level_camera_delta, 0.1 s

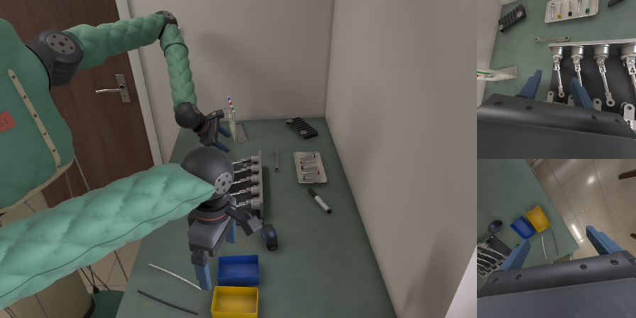R -73 550 474, 0 100 0, -37 0 -93, 110. L -90 710 1179, 58 75 32, -8 45 -89, 56. Base. Camera 883, -4 56 83, 100 6 0

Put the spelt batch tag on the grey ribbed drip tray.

R500500500 L486514554503498494500 B500500500
